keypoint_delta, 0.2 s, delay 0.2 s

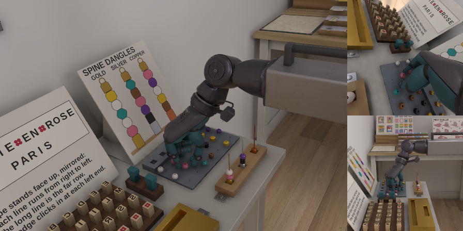R -23 480 584, 5 100 -6, -100 5 -6, 6, tips 15 30 122, 15 66 123, 6 36 87, -8 32 78, -18 32 71. Base. Camera 1300, -5 51 86, 99 11 0

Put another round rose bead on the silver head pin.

R500500500494501500506500500t500506500i500496500m500500500r500500500l501500500 B500500500
